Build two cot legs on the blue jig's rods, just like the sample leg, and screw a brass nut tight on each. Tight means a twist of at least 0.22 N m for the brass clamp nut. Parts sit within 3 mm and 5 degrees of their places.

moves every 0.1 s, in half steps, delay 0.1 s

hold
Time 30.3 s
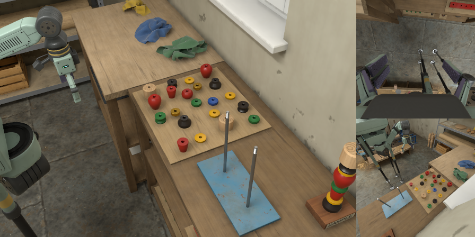C543 R403672477500600500546500411120e321641455

Re503510508
Re505524520
hold
Re503510509
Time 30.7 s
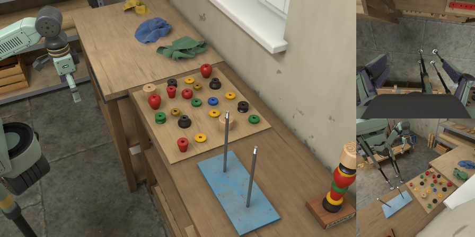C543 R403672477500600500546500411120e321645457

hold
hold
hold
B502502500
B507507500
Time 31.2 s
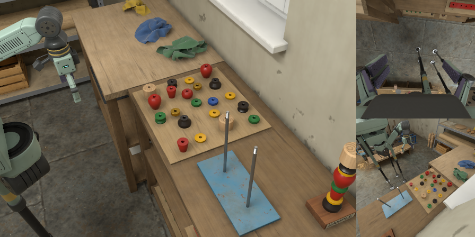C543 R403672477500600500546500411120e321645458

B514514500
B522522500
B529529500
B535535500
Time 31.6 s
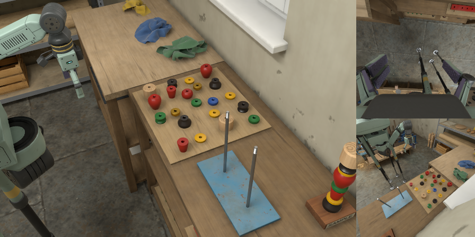C543 R406672486500600500546500411120e325645470

B538538500
B539539500
B537537500
B535535500
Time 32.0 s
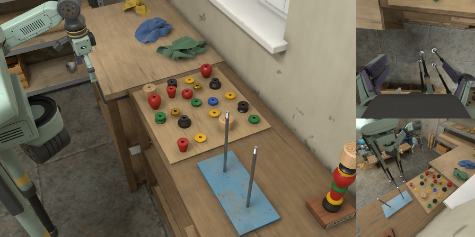C543 R412672506500600500546500411120e331645486

B532532500
B526526500
B518518500
B511511500
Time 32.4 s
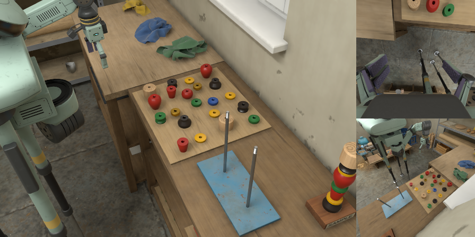C543 R418672526500600500546500411120e337645507

hold
hold
hold
hold
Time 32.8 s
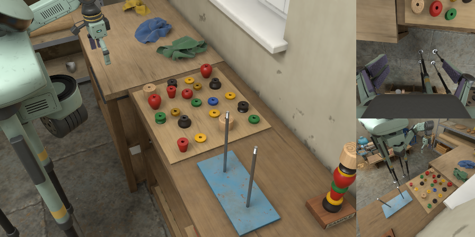C543 R419672528500600500546500411120e338645509

hold
hold
hold
R514506504501500497460
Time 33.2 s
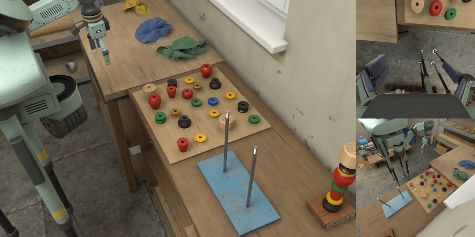C543 R419672527500600500546500411120e338645509

R535514509502500495460
R562526514504502492460
R584536522506502487460e542508541
R596540526507502485460e546506541
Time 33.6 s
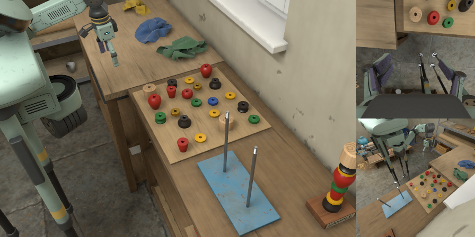C543 R431677531506600503545500411097e344647515

R602540526507502485500
R602540524507502485500
R602540526509504484500
R603542528509504482500
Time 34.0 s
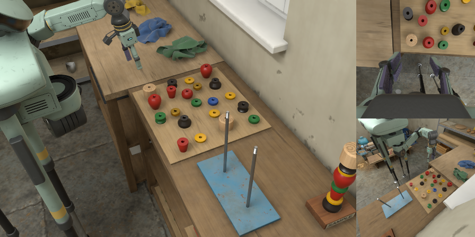C543 R450685536514599507544500410066e353648523

R602542526509502482500e556518533
R602540526509502482500
R604540525509502482500
R604540525507502483500
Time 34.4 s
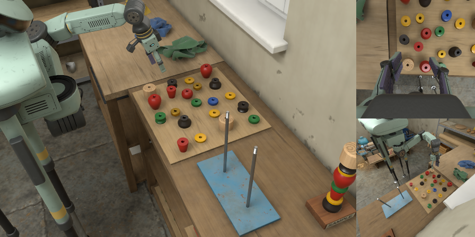C543 R474695543527595512542500409066e369653533

R602542526507502483500
R603542528509502482500
R602540526509502482500
R603540528509502482500
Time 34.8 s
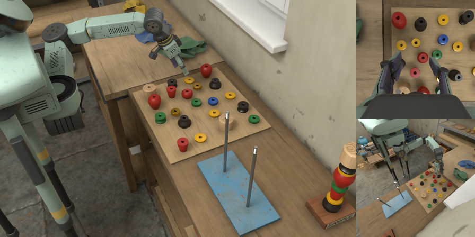C543 R494703548536592516540500408066e380658537

R600542526507502485500
R596546526505502485500
R584550523506502487500
R557546518
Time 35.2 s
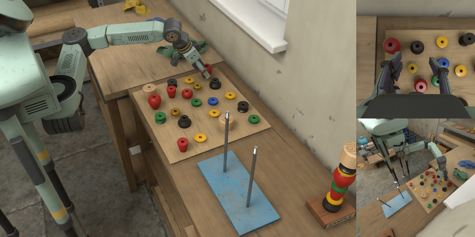C543 R516713554546587519538500408066e398667541

R534536512502500495500
R513518506
hold
hold
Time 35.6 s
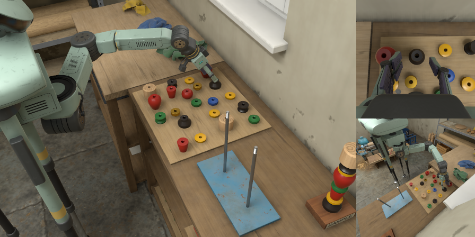C543 R521718556548585520538500408066e401670541

hold
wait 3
R506512500
R515526501
R522542503
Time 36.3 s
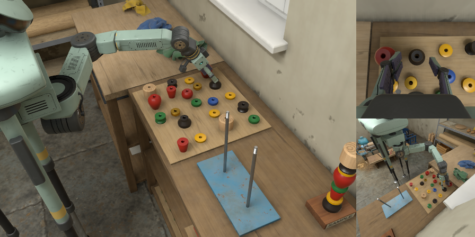C543 R521720556548585520538500408066e401670541

R526546508
R522538507
R515524505
R507512502
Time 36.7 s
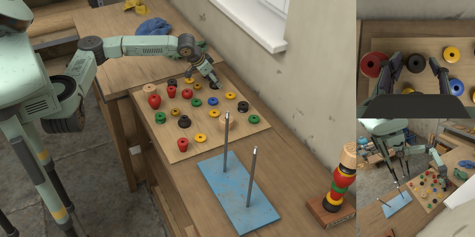C543 R526728557548585520538500408066e406675541

R503504501500500500477
R500500500
hold
hold
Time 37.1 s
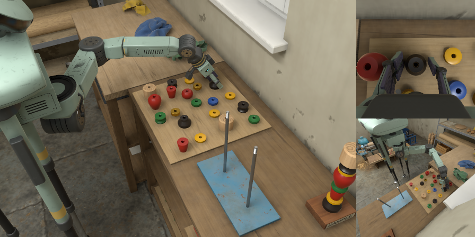C543 R527729558548585520538500408057e407675541

R500502500
hold
hold
hold
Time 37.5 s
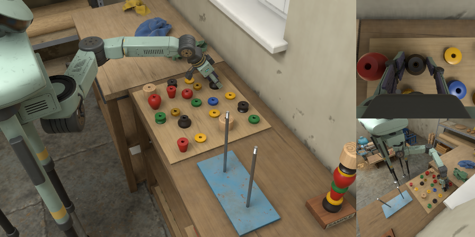C543 R527729558548585520538500408052e407675541

R500486500
R501466497
R501436485
R501418468
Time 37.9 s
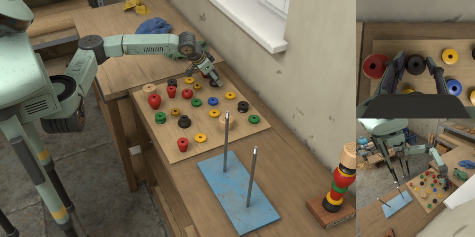C543 R527725557548585520538500408052e407674541

R503420442e509460497
R508432419500500500500
R509442410
R506444407
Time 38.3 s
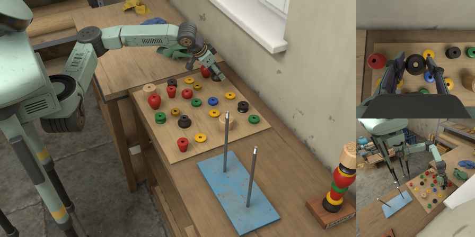C543 R528707541548585520539500408052e409663540

R506442407
R506446409
R509444404
R507444406
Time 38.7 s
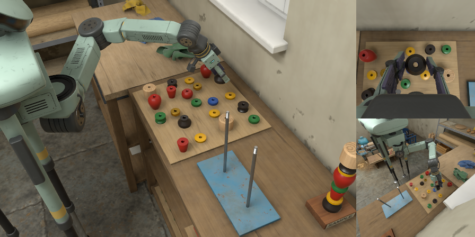C543 R530695520548585520539500408052e415653537

R506444409
R506444409
R507444406
R507444406e555482475
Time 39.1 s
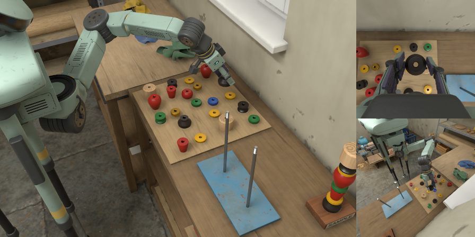C543 R531684503548585520538500408052e422646534

R506444409e561494474
R508444408e568498470
R507442406e572492462
R507444406e563478455
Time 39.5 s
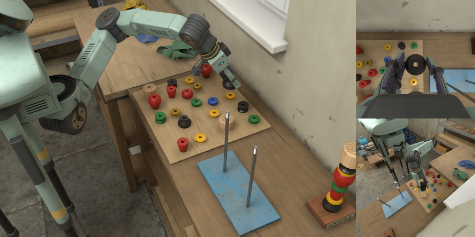C543 R534670480548585520538500408052e439642526

R507446406e554460447
R507446404e550456442
R507452404e558476442
R506458403e565490437
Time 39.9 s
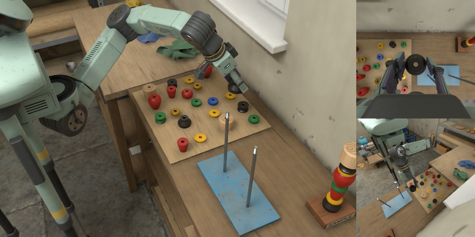C543 R535659460548585520538500408052e451634514

R507464398e558484431
R506470396
R507478394
R509486391
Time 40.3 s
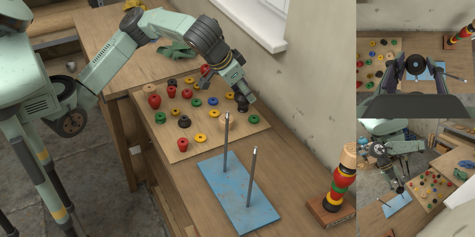C543 R537652438548585520539501408052e463629497

R507492394
R507496392
R507498394e537498413
R508500402e543520417
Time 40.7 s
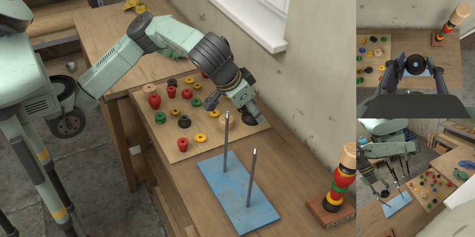C543 R539651415548585521539501408052e471626479

R505502424e534522433
R504502450e517510458
R501498478e506502481
hold
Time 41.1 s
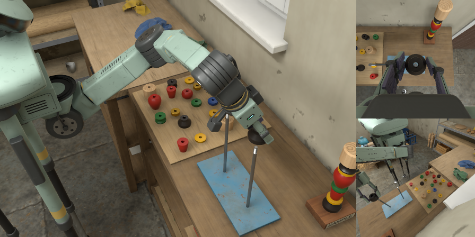C543 R540651403548585520538500408052e476629469

hold
hold
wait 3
R499516503
R497532503
